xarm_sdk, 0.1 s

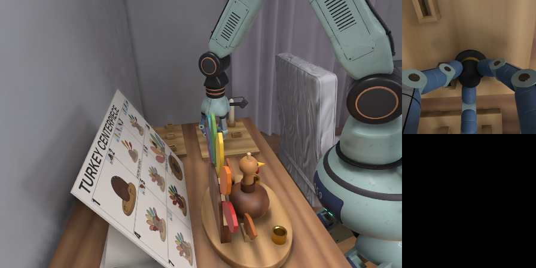R 312 -233 46, 0 -6 -100, 61 79 -5, 22, tips 0 -17 148, 17 10 148, -18 10 148. Base. Camera 427 559 481, -7 -88 -47, -99 11 -6
arm.set_servo_cartesian([311.6, -233.4, 45.9, -177.1, 2.2, 142.7])
arm.set_gripper_position(132)
arm.move_thumb(0.0, -17.2, 147.9)
arm.move_index(16.8, 9.6, 147.9)
arm.move_middle(-18.0, 10.2, 147.7)
base.move(0.0, 0.0, 0.0)

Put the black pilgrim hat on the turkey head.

arm.set_gripper_position(33)
arm.move_thumb(0.0, -3.2, 139.9)
arm.move_index(0.8, 0.6, 137.9)
arm.move_middle(-2.0, 1.2, 137.7)
base.move(0.0, -0.1, 0.0)
